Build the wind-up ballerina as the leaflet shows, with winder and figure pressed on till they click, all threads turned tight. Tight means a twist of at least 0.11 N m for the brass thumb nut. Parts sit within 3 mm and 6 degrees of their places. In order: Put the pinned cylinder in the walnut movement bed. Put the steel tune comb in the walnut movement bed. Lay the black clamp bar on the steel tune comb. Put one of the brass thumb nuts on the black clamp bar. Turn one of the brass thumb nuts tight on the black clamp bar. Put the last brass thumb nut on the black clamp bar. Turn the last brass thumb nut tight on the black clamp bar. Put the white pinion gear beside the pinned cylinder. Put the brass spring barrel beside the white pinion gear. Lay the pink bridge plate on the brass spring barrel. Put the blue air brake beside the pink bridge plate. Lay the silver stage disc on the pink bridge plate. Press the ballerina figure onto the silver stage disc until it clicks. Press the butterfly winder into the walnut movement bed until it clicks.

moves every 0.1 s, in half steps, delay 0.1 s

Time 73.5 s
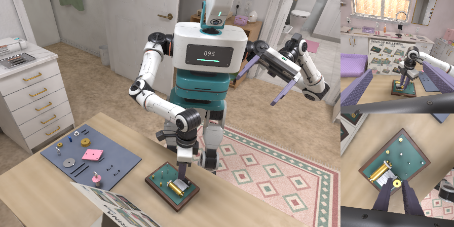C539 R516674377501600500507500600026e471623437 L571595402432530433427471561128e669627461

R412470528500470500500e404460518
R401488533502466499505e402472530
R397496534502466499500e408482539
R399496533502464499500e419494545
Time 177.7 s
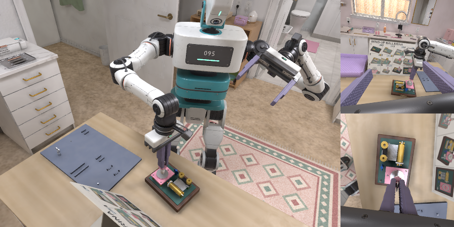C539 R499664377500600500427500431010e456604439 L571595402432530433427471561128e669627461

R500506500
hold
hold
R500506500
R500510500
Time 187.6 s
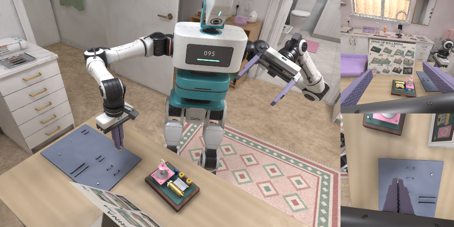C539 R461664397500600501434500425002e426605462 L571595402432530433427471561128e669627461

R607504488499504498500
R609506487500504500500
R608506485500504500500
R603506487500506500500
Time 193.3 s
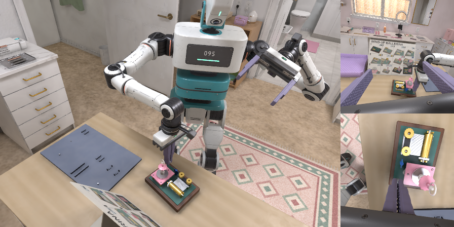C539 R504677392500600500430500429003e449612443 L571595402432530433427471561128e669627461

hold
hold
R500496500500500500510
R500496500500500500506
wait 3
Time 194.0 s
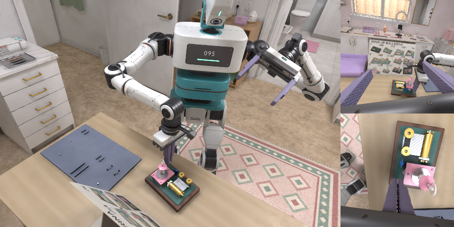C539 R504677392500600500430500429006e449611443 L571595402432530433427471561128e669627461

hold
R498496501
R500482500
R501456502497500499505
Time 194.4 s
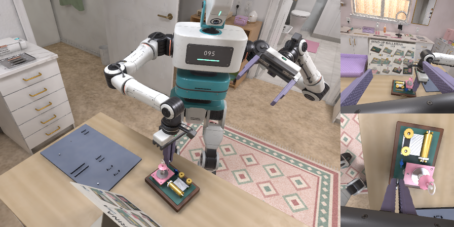C539 R504676392500600500430500429008e449611443 L571595402432530433427471561128e669627461

R500430506496500500500
R498420512487500499519
R495428521475500497500
R494442528468500495534
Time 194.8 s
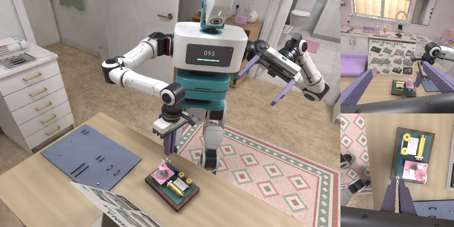C539 R504661394501600492430495429018e443604446 L571595402432530433427471561128e669627461

R495454530467500494500
R497460529468500495515
R497462529466500496500
R498464529468500495511e459486542
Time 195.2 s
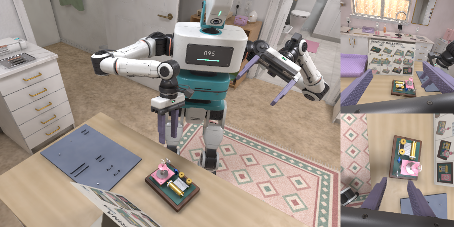C539 R503652399504595470429481432057e435602453 L571595402432530433427471561128e669627461

R498466527473500496500e463486538
R497474520477500496506e477496528
R500482515484500498500
R500488511490500497500
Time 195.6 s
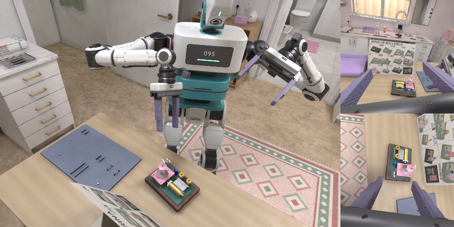C539 R502644405507585448428468438074e426601462 L571595402432530433427471561128e669627461

R498490505493500498500
R497494503496500500503
R499498503
R501498502498500501500
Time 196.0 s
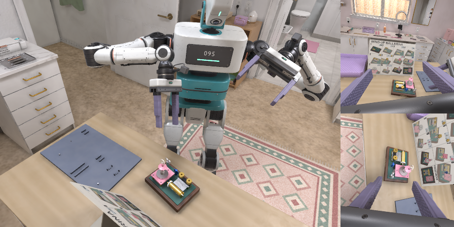C539 R502642407508582444428466440077e425600464 L571595402432530433427471561128e669627461

hold
hold
hold
hold
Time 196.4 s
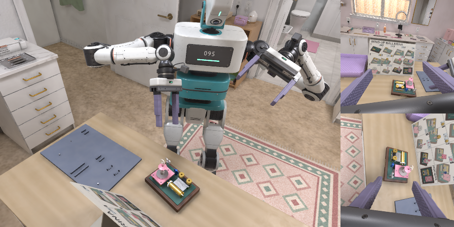C539 R502642407508582443428465440077e425600464 L571595402432530433427471561128e669627461

hold
hold
hold
hold
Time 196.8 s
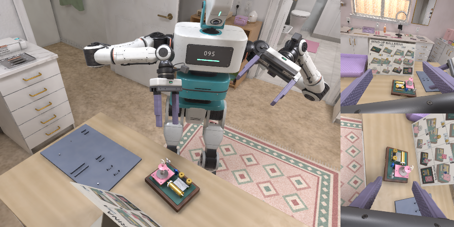C539 R502642407508582443428465440077e425600464 L571595402432530433427471561128e669627461

hold
hold
hold
hold
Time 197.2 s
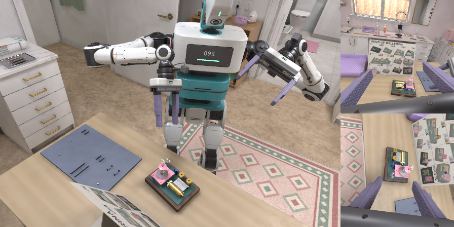C539 R502642407508582443428465440077e425600464 L571595402432530433427471561128e669627461

done
